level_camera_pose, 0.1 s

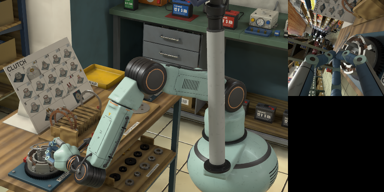R -289 921 1389, -60 14 79, 3 99 -16, 0, tips 0 -8 147, 6 5 146, -6 5 146. Base. Camera 1049, 1 46 89, 100 -3 0
R428730597440514579503599484000t500500500i500500500m500500500 B500500500

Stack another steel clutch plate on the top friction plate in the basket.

R427733597438509578504600492000t500510494i491493494m509492494
